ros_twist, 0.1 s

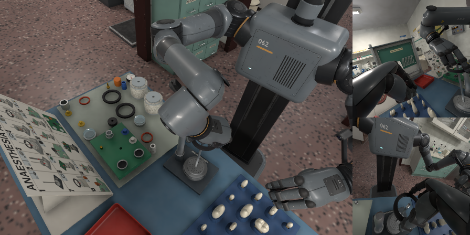R 507 -22 221, -13 -21 -97, -74 67 -5, 51, tips 17 2 125, 28 93 127, 6 45 63, -14 43 56. L 529 179 235, 23 -53 -82, -84 31 -44, 0, tips 16 -38 123, 24 -49 124, 6 -50 124, -13 -51 121. Base. Camera 849 100 723, -53 -35 -77, -62 78 7

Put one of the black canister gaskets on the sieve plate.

right_twist: {linear: {x: -0.009, y: 0.006, z: -0.228}, angular: {x: 0.00, y: 0.00, z: 0.00}}
right_gripper: {position: 0.036}
right_thumb: {thumb_x: 0.000, thumb_y: 0.000, thumb_z: 0.000}
right_index: {index_x: 0.000, index_y: 0.000, index_z: 0.000}
right_middle: {middle_x: 0.000, middle_y: 0.000, middle_z: 0.000}
right_ring: {ring_x: 0.000, ring_y: 0.000, ring_z: 0.000}
left_twist: {linear: {x: 0.000, y: 0.000, z: 0.000}, angular: {x: 0.00, y: 0.00, z: 0.00}}
left_gripper: {position: 0.000}
left_thumb: {thumb_x: 0.000, thumb_y: 0.000, thumb_z: 0.000}
left_index: {index_x: 0.000, index_y: 0.000, index_z: 0.000}
left_middle: {middle_x: 0.000, middle_y: 0.000, middle_z: 0.000}
left_ring: {ring_x: 0.000, ring_y: 0.000, ring_z: 0.000}
cmd_vel: {linear: {x: 0.000, y: 0.000}, angular: {z: 0.00}}
